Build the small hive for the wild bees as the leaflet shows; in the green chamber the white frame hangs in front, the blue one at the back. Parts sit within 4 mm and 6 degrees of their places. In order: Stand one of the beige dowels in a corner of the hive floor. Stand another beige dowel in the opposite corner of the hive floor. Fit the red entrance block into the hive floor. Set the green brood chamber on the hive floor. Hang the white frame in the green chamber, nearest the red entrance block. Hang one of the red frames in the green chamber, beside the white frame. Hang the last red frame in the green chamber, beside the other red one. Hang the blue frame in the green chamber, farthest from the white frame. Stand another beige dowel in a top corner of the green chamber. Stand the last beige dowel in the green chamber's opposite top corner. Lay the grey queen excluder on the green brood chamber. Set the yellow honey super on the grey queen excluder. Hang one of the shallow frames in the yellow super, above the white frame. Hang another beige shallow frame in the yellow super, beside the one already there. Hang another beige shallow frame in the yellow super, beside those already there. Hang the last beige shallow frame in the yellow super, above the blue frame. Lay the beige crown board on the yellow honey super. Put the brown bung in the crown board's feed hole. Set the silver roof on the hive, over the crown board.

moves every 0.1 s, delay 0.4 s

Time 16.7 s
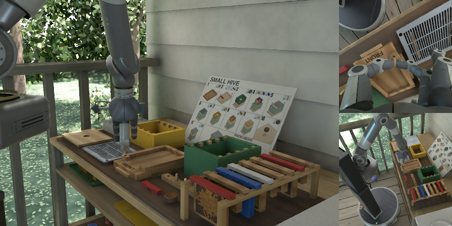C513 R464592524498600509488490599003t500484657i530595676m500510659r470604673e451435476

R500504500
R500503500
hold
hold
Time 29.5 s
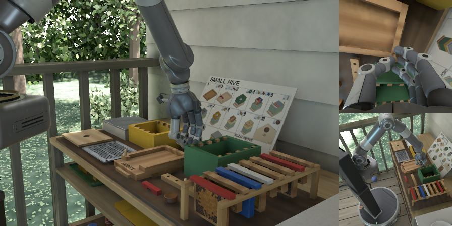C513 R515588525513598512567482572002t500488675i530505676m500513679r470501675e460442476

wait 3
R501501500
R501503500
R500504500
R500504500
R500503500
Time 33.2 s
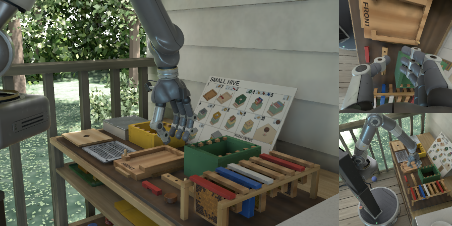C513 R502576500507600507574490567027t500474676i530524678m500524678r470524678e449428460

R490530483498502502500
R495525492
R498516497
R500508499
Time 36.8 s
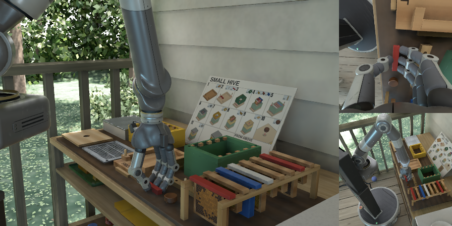C513 R489601477500600500580500560011t500482675i530517678m500516678r470516678e463438462

R486487536500500500500
R483492542500500499500
R482495545
R482495544501500500500
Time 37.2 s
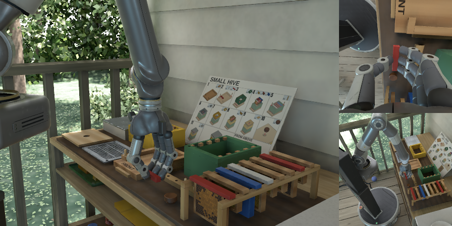C513 R487592480500600500580500560011t500482675i530517678m500516678r470516678e455432461

R484499538
R488503529501500500500
R492508519
R496510509
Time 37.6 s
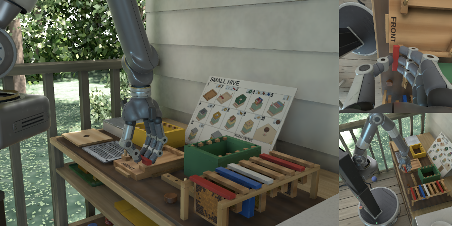C513 R480588498501600500580499560011t500482675i530517678m500516678r470516678e446430470

R499509503
R500506501
hold
hold
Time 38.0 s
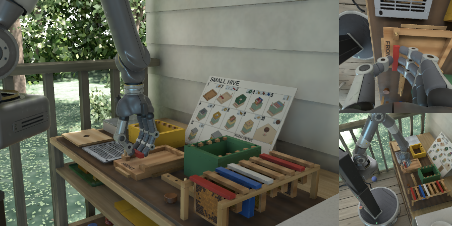C513 R474589511501600501580499560011t500482675i530517678m500516678r470516678e444431478

R500500499
hold
hold
hold
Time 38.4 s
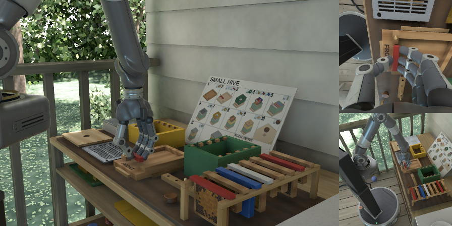C513 R474592512501600501580499560011t500482675i530517678m500516678r470516678e445433480

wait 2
R499501499504499501500
R498502499507499502500
R500503498505499502500
R500503499
R500502500501500500500
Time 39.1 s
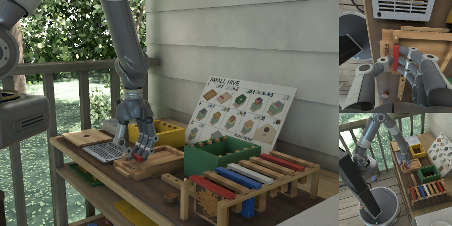C513 R474592512501600501580499560011t500482675i530517678m500516678r470516678e445433480

R501501499
R501501498
hold
R500502500499500499500
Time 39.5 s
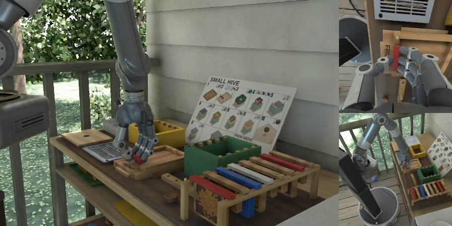C513 R473593512498600508579497561011t500482675i530517678m500516678r470516678e450434475

R500504500498500499500
R499506501497500498500
R499507501496500497500
R499505501497500498500
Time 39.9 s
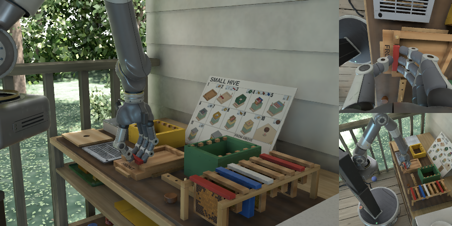C513 R473593511499600508579496561011t500482675i530517678m500516678r470516678e451434474

R499503501498500499500
hold
hold
hold
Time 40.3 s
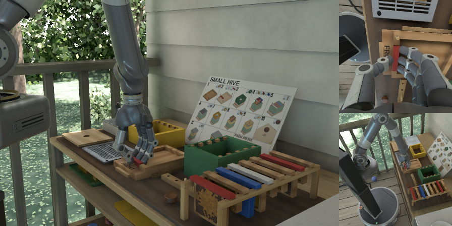C513 R473596512502600504579496561011t500482675i530517677m500516678r470516678e448435481

Rt500506498i500496499m500496499r500496499
R500499500t500499500i500499500m500499500r500499500
Rt500498500i500502500m500501500r500501500
Rt500498500i500503500m500503500r500503500
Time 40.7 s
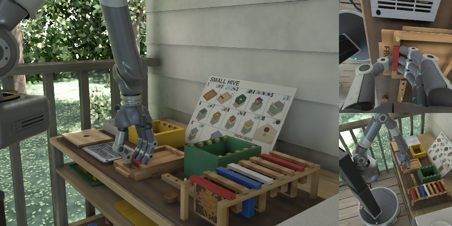C513 R473597512503600502579497561011t500482675i530517677m500517678r470516678e447436483

Rt500497500i500504500m500504500r500504500
Rt500493500i500507500m500507500r500508500
Ri500505500
Rt500495500
Rm500502500
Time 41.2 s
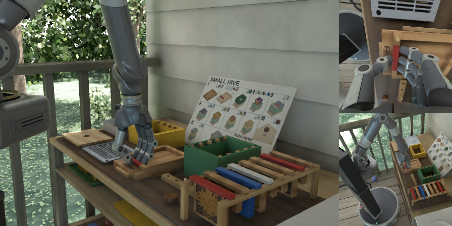C513 R473596512503600502579497561015t500480676i530519678m500518678r470517678e447436483

R500496500
R500491500
R503481499500498500500
R506470499500496500500e490483477
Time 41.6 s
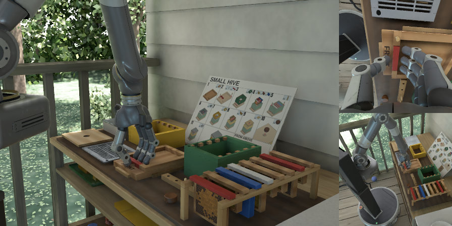C513 R473596512503600502579497561028t500474676i530525678m500524678r470525678e447436483

R514467498500491500500
R522473497499486500500
R527482497499483500500
R528489497499482501500
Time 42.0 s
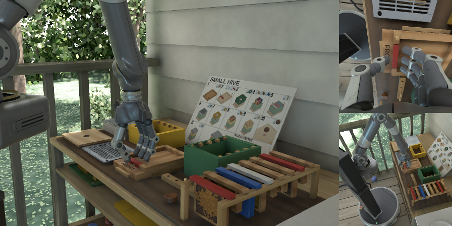C513 R474592512503600502578496562030t500473676i530525678m500525678r470525678e444433480

R528493496499482501500
R528494496500482500500
R528495497500483500500
R527495497500483500500
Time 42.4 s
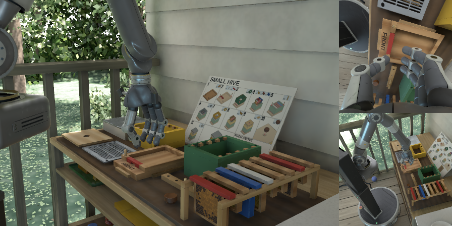C513 R482580511503600502564496576030t500473676i530525678m500525678r470525678e444428470

R527495497500482500500
R527495496500482500500
R527495496500482500500
R528496496500482499500
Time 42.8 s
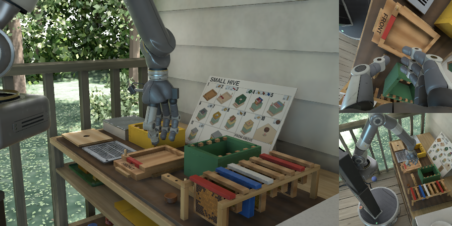C513 R495577510501600502541497591030t500473676i530525678m500525678r470525678e451430465

R528496497500483499500
R527495497499483500500
R527495497499482500500
R527495497500482500500
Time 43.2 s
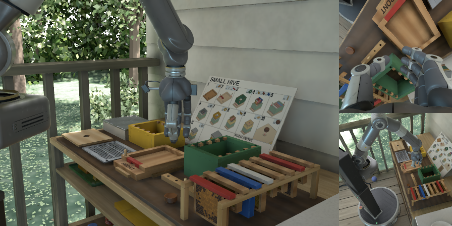C513 R507575508500600502514498599030t500473676i530525678m500525678r470525678e457433461

R527495496500482500500
R527495496500482500500
R528495496500483500500
R527495497500483500500
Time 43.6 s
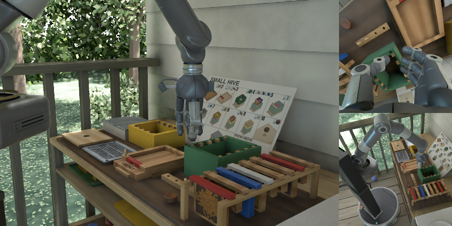C513 R519573507500600502486498599030t500473676i530525678m500525678r470525678e463437458

R525501497500484500500
R522508497501486500500
R515512498501490499500
R507512499500495499500
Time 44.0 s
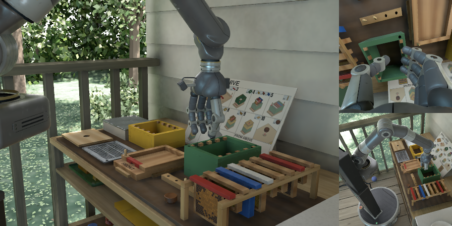C513 R531570506499600501459498591030t500473676i530525678m500525678r470525678e470443455

R502509501
R501506501
hold
hold
